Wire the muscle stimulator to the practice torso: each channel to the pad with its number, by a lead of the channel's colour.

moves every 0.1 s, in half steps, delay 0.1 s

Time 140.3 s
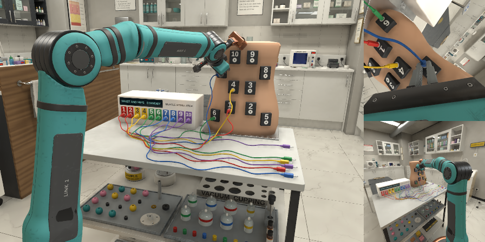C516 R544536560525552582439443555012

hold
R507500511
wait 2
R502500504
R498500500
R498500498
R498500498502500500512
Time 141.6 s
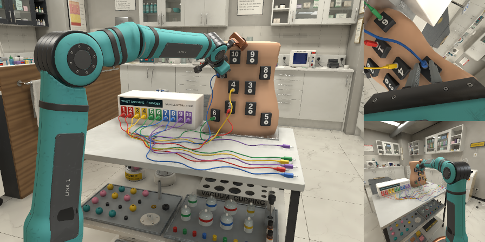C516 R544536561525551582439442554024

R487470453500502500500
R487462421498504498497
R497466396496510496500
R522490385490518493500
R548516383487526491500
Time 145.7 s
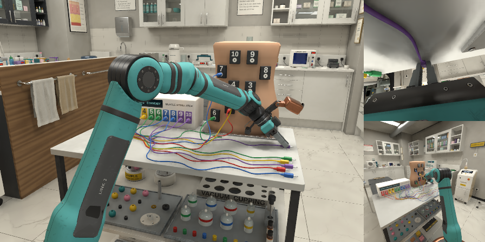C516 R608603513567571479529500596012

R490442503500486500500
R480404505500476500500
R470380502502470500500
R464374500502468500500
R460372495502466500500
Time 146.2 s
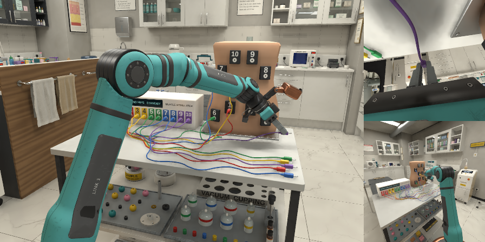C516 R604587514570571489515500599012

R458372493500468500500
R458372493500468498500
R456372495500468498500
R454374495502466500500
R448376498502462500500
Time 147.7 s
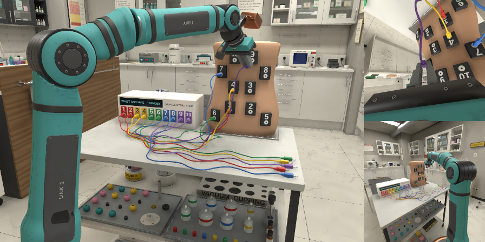C516 R564524524549571551427500569012

R421480541500454500500
R435484548502458502500
R458490561502464502500
R483496565500474502500
R500500552500484502500
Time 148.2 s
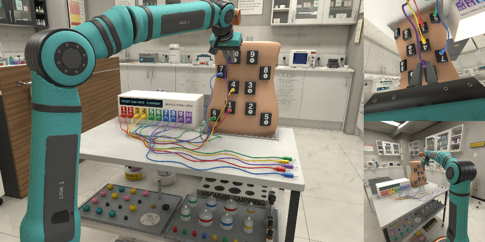C516 R550520536530570564409501541012

R504498530
hold
R500496502
hold
hold
hold
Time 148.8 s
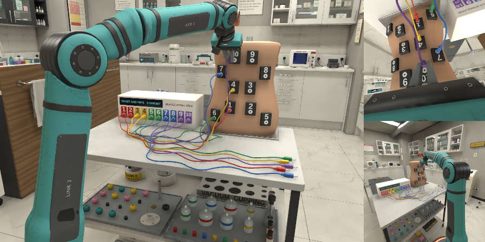C516 R551521542526571566407500537012

hold
R506494498
R514492501502500498500
R518494507
R513496515
R509496521
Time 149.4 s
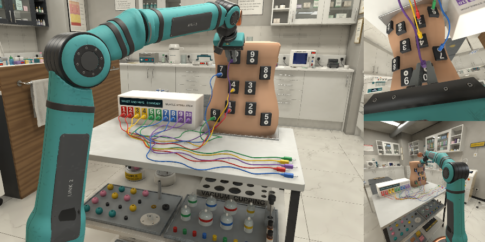C516 R554520543526570566407500537012

R506496524
R506496522
R507498521
R507496519
R506496522
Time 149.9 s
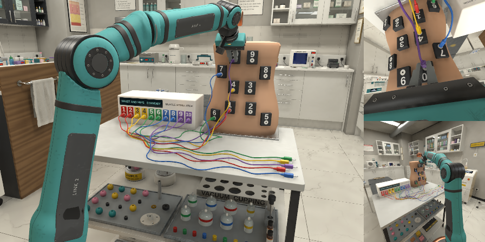C516 R556520548526570566407500537012

R508498525
R508498523
R507500521
hold
hold
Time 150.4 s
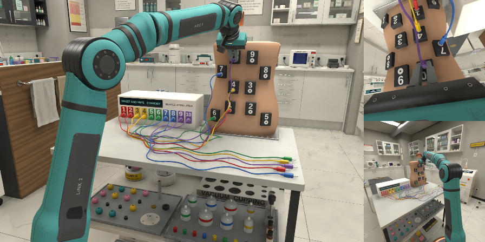C516 R557520551526571565407500537012

R502500504
R498500498
R498500496
R496500496502502498512
hold
R496496496
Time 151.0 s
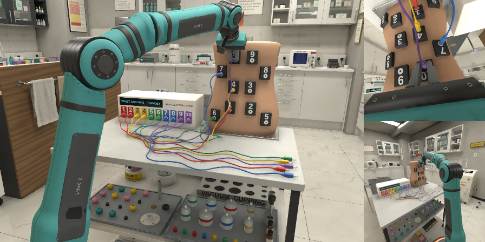C516 R557521552527570566407500538024

hold
R498492494
R491478481
R485462461500500500497
R483454431502506500500
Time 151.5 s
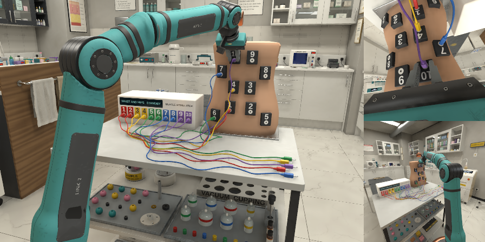C516 R557519550527570566407500538024

R490464409502516500500
R507502404502530500500
R524542411502540498500
R536572418500544498500
R540578419500546498500
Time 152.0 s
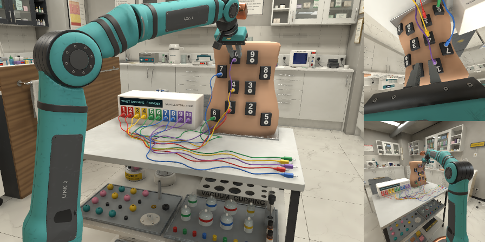C516 R558519531540569561416500555021

R540580419500546498500
R540580421502546496500
R539582425500546496500
R541582427500546496500
R543584431500546498500
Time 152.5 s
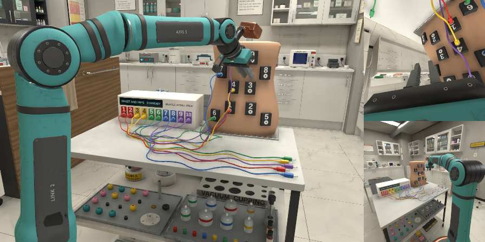C516 R567537513560567544441500581021

R543586433500548498500
R544590437500548496500
R544590441500546496500
R546592447500546496500
R546592449498546498500
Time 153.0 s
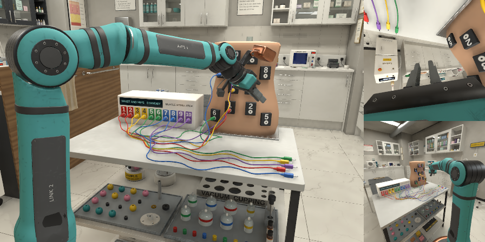C516 R577558499573566520474499597021

R545594453498548496500
R545596455498548496500
R545596457498546496500
R545592459498544498500
R539580463498540498500
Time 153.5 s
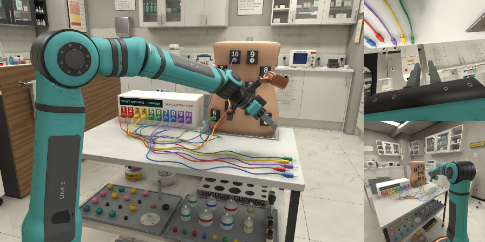C516 R587578489577564495507500600021

R530564468498534498500
R518542477500522498500
R509524487500512498500
hold
hold
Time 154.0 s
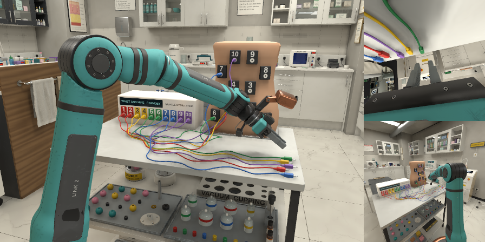C516 R594592483574563477530500595021

hold
R515524493500502500500
R527548488500504500500
R527560488
R513546493500504500500
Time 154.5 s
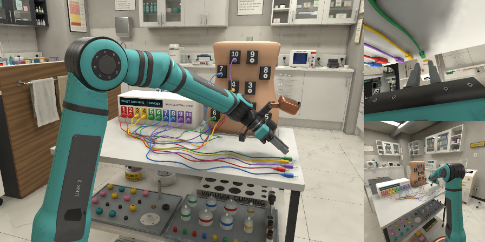C516 R597598482574563475532500595021

R500522496500502500500
hold
hold
R498498498500500500479
hold
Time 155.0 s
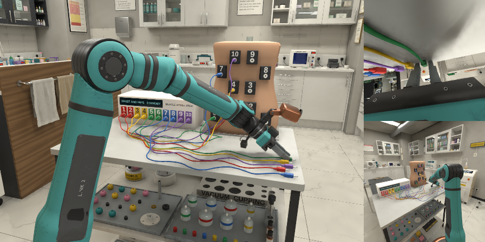C516 R598603481573563474533500595021

hold
hold
R498492500500498500500
R494464504500486500500
R489434509500474500500
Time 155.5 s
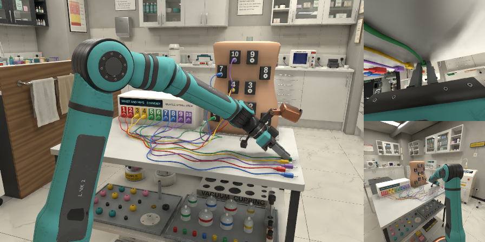C516 R598603482573563475532501595012

R487422515502464500500
R490434523502458500500
R498456530502454500500
R502472534502454498500
R502482534502454498500
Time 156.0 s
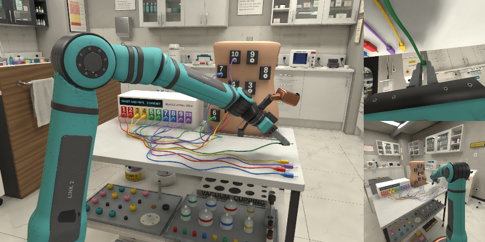C516 R596590487577563498502501600012

R500484534500454500500
R500486534500454500500
R500486532502454500500
R500488530502456500500
R498488528502460500500
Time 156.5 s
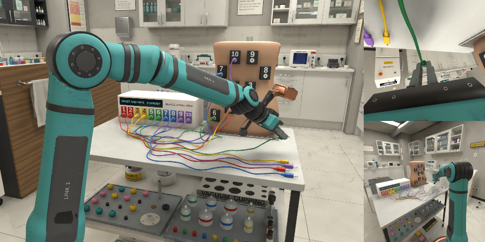C516 R597587495573563526466501594012

R498490528502462500500
R496490528502462500500
R496492528500460500500
R496494528500458500500
R496496530500454500500
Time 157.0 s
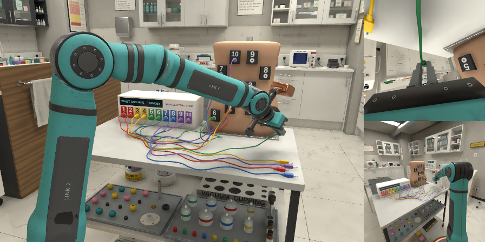C516 R597585502562563547439501579012

R494494530502452500500
R494494530502452500500
R494498528502454500500
R494500528502454500500
R492502526502454500500
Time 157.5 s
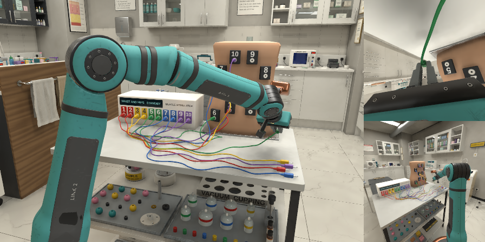C516 R596585509541563566415500552012

R492502526502454500500
R492502526500454500500
R492502524500454500500
R492504524500454500500
R492504530502456502500
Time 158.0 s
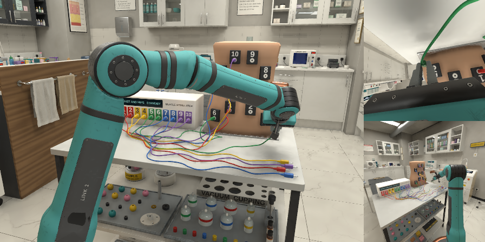C516 R595587515515563576402501518012

R491502547502462502500
R490502559500472502500
R492500554500484500500
R496498534
R497496516502498500500
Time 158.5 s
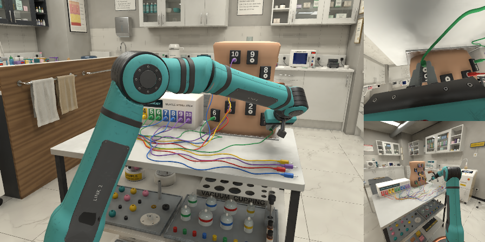C516 R593588526496563577400500495012

hold
hold
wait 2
R504490504
R509484511
R509484517502498500500
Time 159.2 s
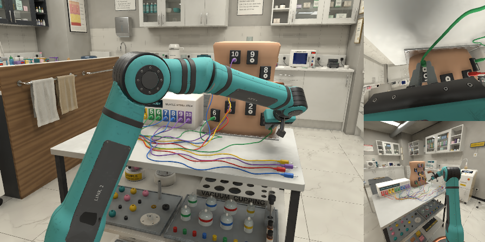C516 R593588528495563578400500494012

R505490520
R498496524
R496496526
R496496524
R496496522
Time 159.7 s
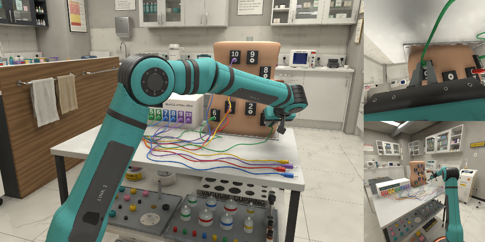C516 R594586534495562578400500493012

R496496522
R496496524
R496496526
R496496526
R496496522
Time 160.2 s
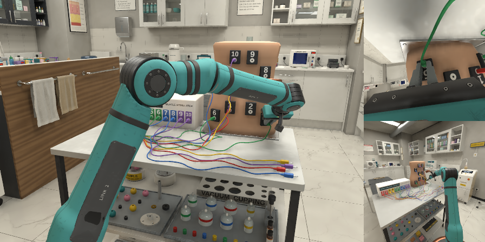C516 R594586538495563578400499494012

hold
hold
R498498504
R498498498
R498496496
R496496498502500500512
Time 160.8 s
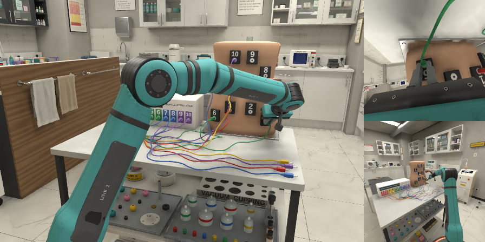C516 R594586539495563578400500494012

hold
hold
hold
R501494492
R502482478
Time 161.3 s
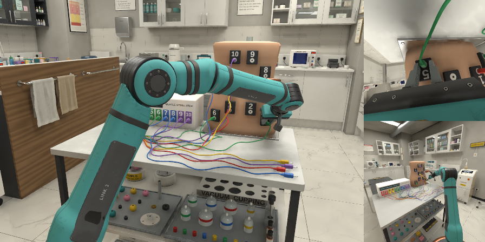C516 R594586539495562578400500494024

R501466456
R501448428500508498497
R500442412500516498500
R496458418500528500500
R495484433500538500500
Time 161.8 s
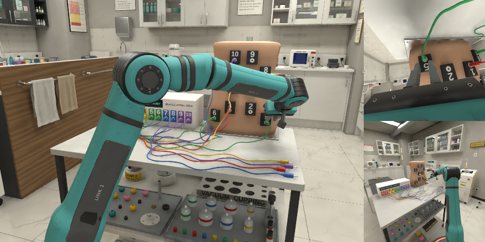C516 R595579528499562578400500498021

R492500447498544500500
R489504449498546500500
R490504447498546500500
R490504447500546498500
R490504447500546498500
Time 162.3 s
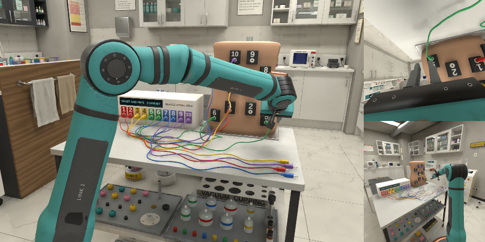C516 R593578514524563574405499531021

R490504447500546498500
R490506447498546500500
R490506447498546500500
R490506445498546500500
R488510443498546500500
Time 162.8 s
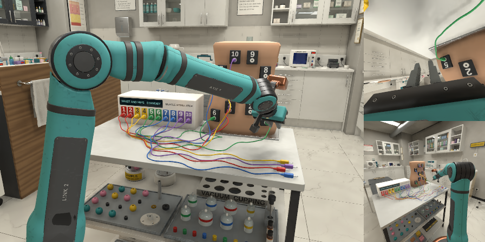C516 R591579503549563561422500563021

R488510445498544500500
R487510449500542500500
R489510451500540500500
R489512449500540500500
R487512449498540500500
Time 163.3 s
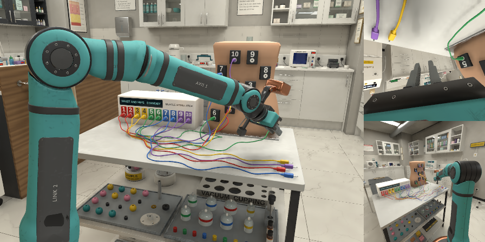C516 R588583490567563539451499587021

R486512447498542500500
R486514445498544498500
R486516443500546498500
R486514441500546498500
R484514441500548500500
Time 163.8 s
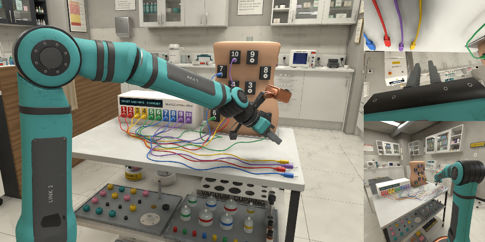C516 R585587479576563517479500598021

R482516441500548500500
R482516443498546500500
R482516447498542500500
R483514453498538500500
R487510463500530500500
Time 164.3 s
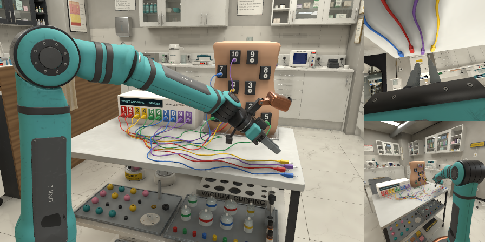C516 R582591466577563489514500599021

R492504475500518500500
R495500486500510502500
hold
hold
hold
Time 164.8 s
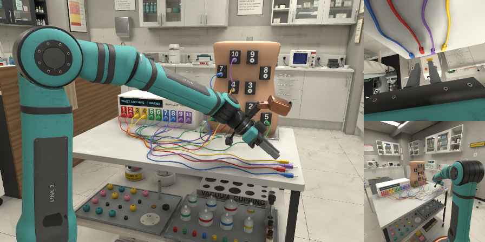C516 R580592461574563478529500596021

R513524493500504498500
R525550488500508498500
R525560490500508500500
R513546493
R502524496
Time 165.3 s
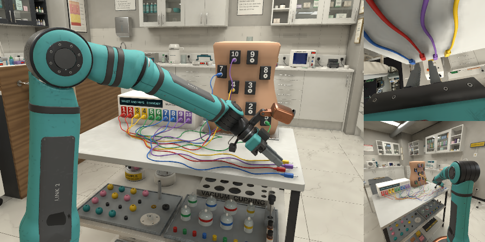C516 R584601460573563475533500595021

hold
hold
hold
R498496498500500500479
hold
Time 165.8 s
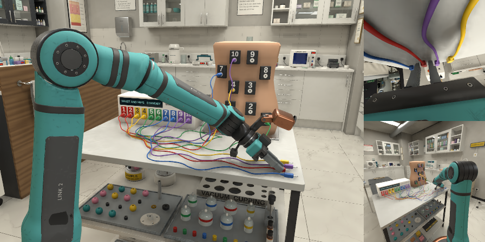C516 R584603460573563475533500595020

hold
hold
R496478502500494500500
R489444507498482500500
R485420519498470500500
R482420535496462500500
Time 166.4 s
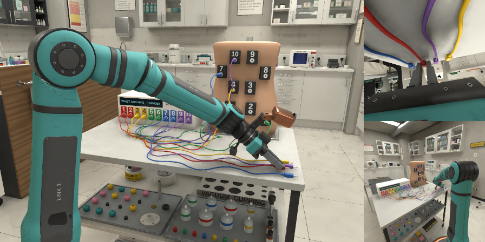C516 R583598461575563479526501596012

R484438551496456500500
R488456561496454500500
R487466565496454500500
R487470565496454500500
R487472567498454500500
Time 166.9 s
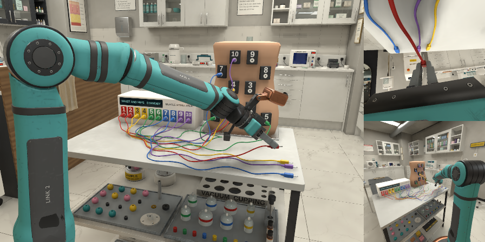C516 R581586472578563500496505600012

R487472567498454500500
R487476565498454500500
R485478565498454498500
R486480563498454498500
R486482563498454498500
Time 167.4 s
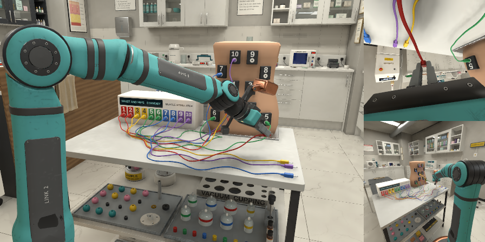C516 R578580489573563528457509590012

R486484561496454498500
R484488561498454498500
R484490561498454498500
R484492559498454498500
R484494559498454498500
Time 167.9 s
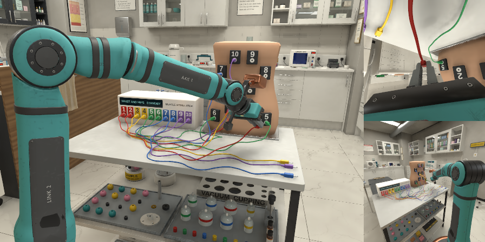C516 R575578504560562550429513569012

R482494559498452496500
R482492559500452496500
R482494557500454498500
R486494563500458498500
R493498574500464498500
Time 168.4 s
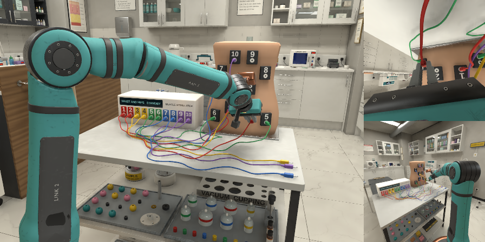C516 R571577516542562566411516542012

R501500572500472498500
R504500558500482500500
R504498534
R501496516
hold
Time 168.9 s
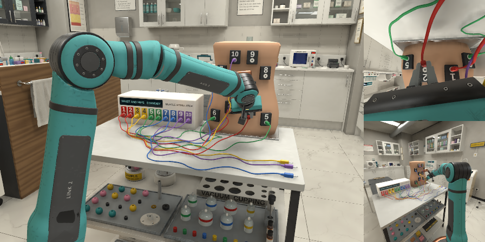C516 R572577530529562573404517523012

hold
hold
hold
R506488502502500498500
R513482509
R513482515
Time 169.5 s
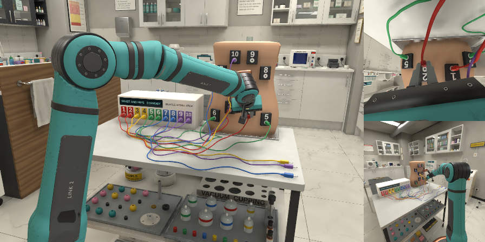C516 R572576532529562573404517523012

R509490519
R504496522
R504496524
R504496524
R505494520
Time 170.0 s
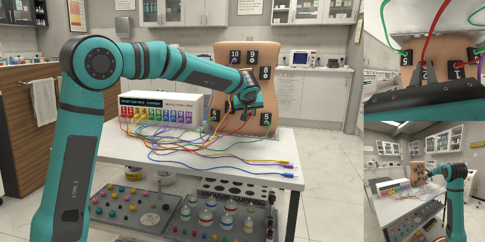C516 R575575537529561573404518523012

R505496520
R504496522
R504496524
R506496524
R504498522
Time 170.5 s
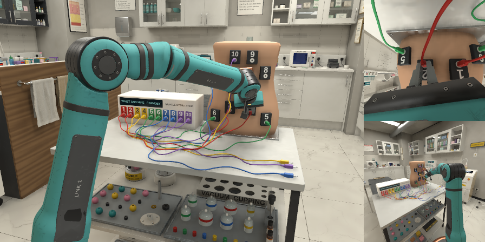C516 R576575541529563572404517523012

hold
R503498514
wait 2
R502498506
R498498498
hold
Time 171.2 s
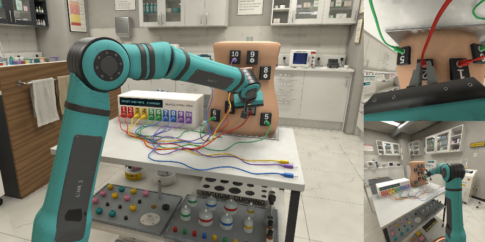C516 R576575542529562573404517523012

R498496498502500500512
hold
hold
hold
R496494494
